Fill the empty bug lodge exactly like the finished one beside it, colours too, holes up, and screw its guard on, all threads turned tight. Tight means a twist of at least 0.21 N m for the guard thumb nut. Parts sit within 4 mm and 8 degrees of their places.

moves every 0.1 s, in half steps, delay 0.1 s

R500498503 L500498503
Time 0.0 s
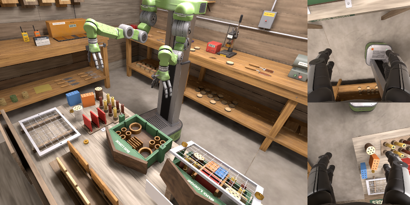C535 R402629550500600500561500421126t518426647i518574647m482574647r482426647e451583608 L522648500500600500439500579126t518574647i518426647m482426647r482574647e549613567

R500494503 L500494503
R503482503e499484499 L501482501e499484499
R503466503e499468499 L501466501e499468499
R503452503e499456499 L501452504e499458499
R501446504e497452497 L501446504e499458499
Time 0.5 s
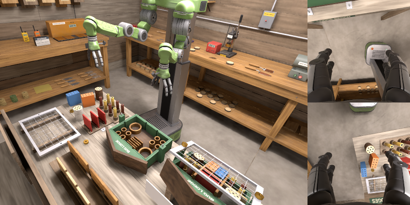C535 R402624550500600500561500421126t518426647i518574647m482574647r482426647e451580608 L522643499500600500439500579126t518574647i518426647m482426647r482574647e549609567

R501448504e497452497 L501448501e499456499
R500454503e499454499 L501454501e499456499
R500456503e499454499 L500454503e499458499
R501452501e499454499 L500452503e499456499
R501454501e499456499 L501454504e499456499
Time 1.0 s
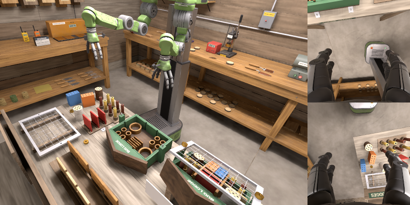C535 R402611550500600500561500421126t518426647i518574647m482574647r482426647e451567608 L522630499500600500439500579126t518574647i518426647m482426647r482574647e548597567

R503464503e499462499 L503462503e499460499
R501480504e500476500 L503478503e499476499
hold
R500498503
L499498501
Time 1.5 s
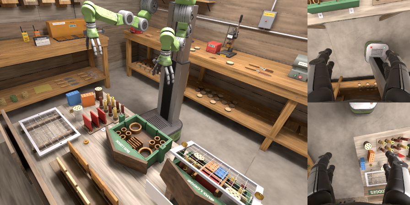C535 R402605550500600500561500421126t518426647i518574647m482574647r482426647e451559608 L522624500500600500439500579126t518574647i518426647m482426647r482574647e549589567

hold
hold
R502500517500498500500t500505500i500495500m500495500r500505500 L488498505500506500500t500494500i500506500m500506500r500494500
R501504537500494500500t500511500i500489500m500489500r500511500e503522521 L471502507500514500500t500489500i500511500m500511500r500489500e496498496
R499510566500488500500t500511500i500489500m500489500r500511500 L444506511500526500500t500489500i500512500m500512500r500488500
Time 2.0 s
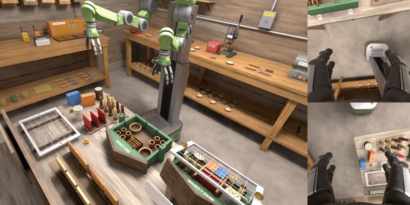C535 R402605552500600500562500422125t518429647i518570647m482570647r482430647e451559609 L520624500500600500441500581124t518570647i518430647m482430647r482570647e548589567

R495514592500484500500t500509499i500489499m500489499r500511499 L419508512499538501500t500491500i500511500m500511500r500489500
R496518613500480500500t500506500i500489500m500489500r500511500 L396508514499550501500t500494500i500511500m500511500r500489500
R495522627501478499500t500505500i500489500m500489500r500511500e527532579 L385512517500556500500t500495500i500511500m500511500r500489500e475504482
R495522633501476499500t500506500i500488500m500488500r500512500 L378512518500558500500t500495500i500511500m500511500r500489500
R495522633501476499500t500507500i500489500m500489500r500511500 L376512516499560501500t500493500i500511500m500511500r500489500
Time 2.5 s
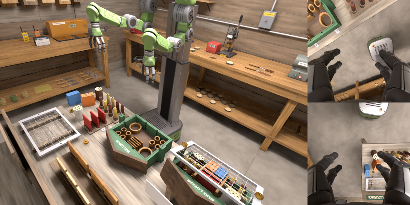C535 R401610578500600499574500433093t518443647i518552647m482552647r482448647e457568625 L495627503501600500478500598093t518557647i518448647m482448647r482552647e541589562

R496522634501476499500t500508500i500489500m500489500r500511500 L375512515500560503500t500492500i500511500m500511500r500489500
R496524631501476499500t500508500i500488500m500488500r500512500e510532534 L376514516500560503500t500491500i500512500m500512500r500489500e430490472
R496524629503476500500t500509500i500488500m500488500r500512500e522548553 L378514515500558503500t500491500i500512500m500512500r500488500
R498524633503476500500t500509500i500488500m500488500r500512500e523546552 L379514514500558503500t500491500i500512500m500512500r500488500
R498526633501476499500t500509500i500488500m500488500r500512500e522536548 L392512513500554503500t500492500i500512500m500512500r500488500
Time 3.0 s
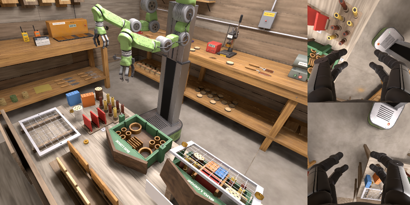C535 R400616613499600499587500451063t518456647i518534647m482534647r482466647e465578643 L462632507501600501532499595062t518544647i518465647m482465647r482535647e522587554

R496520631501476499500t500511500i500488500m500488500r500512500e518520543 L406506511498546504500t500490500i500513500m500513500r500487500
R498522630503476500500t500512500i500494500m500494500r500506500e516520537 L435506509498532504500t500488500i500511500m500511500r500489500
R498522630503476500500t500512500i500495500m500495500r500505500e511516533 L462504506500520503500t500488500i500506500m500506500r500494500e475488496
R499522632503476500500t500506500 L486500502t500487500i500503500m500503500r500496500e489492497
R499522632503476500500t500508497i500484495m500484495r500516495 Lt500495499i500508498m500508498r500492498e496498498
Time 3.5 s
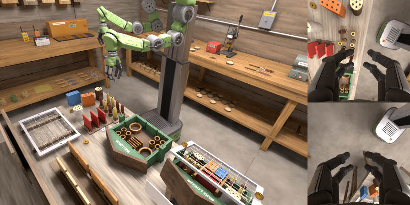C535 R398622647500600499596500472033t518473647i518522647m482522647r482478647e471586655 L443634509501600501560499580030t518527647i518480647m482480647r482520647e507585550

R499524632501476499500t500502500i500499500m500499500r500501500 L503500500499500501500t500486495i500522491m500522491r500478491
R496522629503476500500t500504499i500497499m500497499r500503499 Lt500498499i500501499m500501499r500499499
R495520619503478500500t500502501i500507502m500507502r500493502 L503500500t500499501i500493502m500493502r500507502
R496516605501482501500
R499512575501486501500 Lr500506502
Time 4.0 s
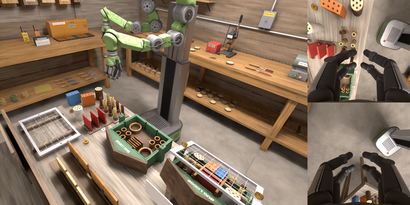C535 R397628680501600499600499492023t518479646i518518646m482518646r482482646e470586663 L443633509500600500560500580017t518519646i518485645m482485645r482515645e507585550

R501508545503490500500
R502502520
hold
R504498499
hold
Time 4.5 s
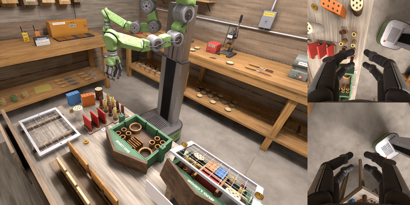C535 R397629689501600500600499498025t518479646i518520647m482521647r482480647e468586666 L443633509500600500560500580021t518519646i518482646m482482646r482518647e507585550

hold
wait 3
R506496500 L506498500
hold
hold
hold
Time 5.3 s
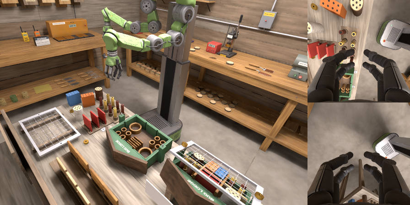C535 R397629689501600500600499498025t518479646i518521647m482521647r482480647e468586666 L443633509500600500560500580021t518519646i518482646m482482646r482518647e507585550

hold
B502503500
B506508499
B510514498
B514519497
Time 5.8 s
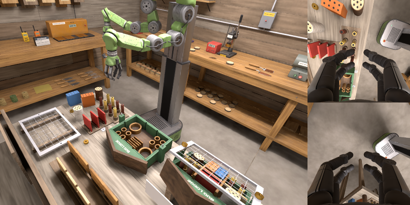C535 R397629687501600500600499498025t518479646i518521647m482521647r482480647e468586664 L443633507500600499561500580021t518519646i518482646m482482646r482518647e507585548

B518525497
R503496494 B522530497
B525535496
B528539495
B531544494
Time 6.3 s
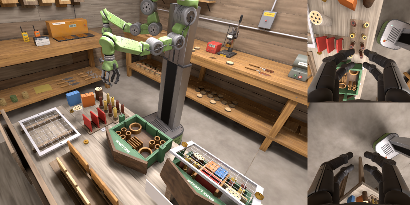C535 R399629669501600500600499496025t518479646i518521647m482521647r482480647e469586648 L442633489500600500561500579021t518519646i518482646m482482646r482518647e506585531

B534548494
B536551494
B539553494
B541556493
B542558493
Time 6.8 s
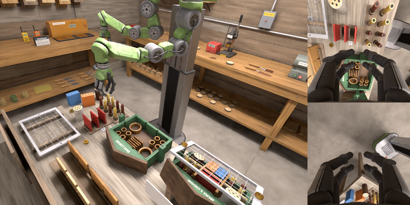C535 R401629640500600500600500494025t518479646i518521647m482521647r482480647e471586618 L440633458500600500563500577021t518519646i518482646m482482646r482518647e505585500

B542559493
B543560493
B543560493
B543560493
B542559492
